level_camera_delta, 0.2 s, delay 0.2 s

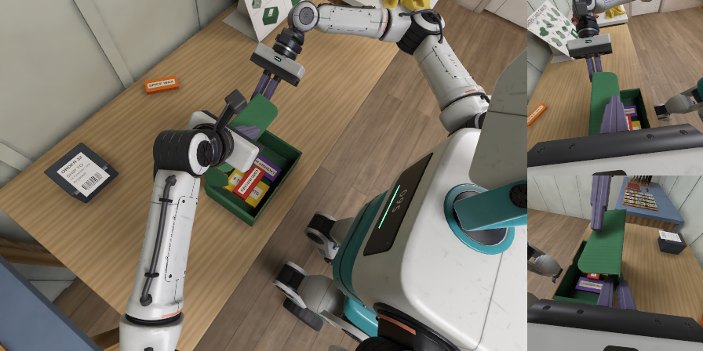R 18 568 413, -42 64 -64, -84 -1 55, 8. L 19 496 316, 39 70 60, 83 1 -56, 0. Base. Camera 743, 8 92 39, 100 -9 0

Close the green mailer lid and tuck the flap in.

R501500499500500500517 L490467506499500500500 B500500500
